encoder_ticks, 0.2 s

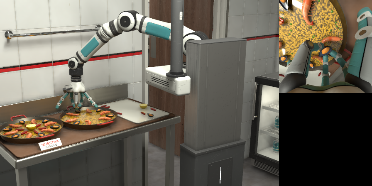R joints -37 67 64 1 48 59, 599 415 79, 1 2 -100, 93 -37 0, 27, tips 0 -21 147, 106 -34 134, 13 18 146, -13 18 146, -109 -36 133. Torso joints 889. Base. Camera -1373 1090 705, 85 -46 -26, -48 -88 0
1623,2810,2775,2056,2589,2714,27,0,-21,147,106,-34,134,13,18,146,-13,18,146,-109,-36,133,889,0,0,2048

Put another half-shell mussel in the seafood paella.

1581,2843,2717,2056,2609,2801,12,0,-18,145,107,-35,134,12,16,146,-12,16,145,-108,-35,134,889,0,0,2048
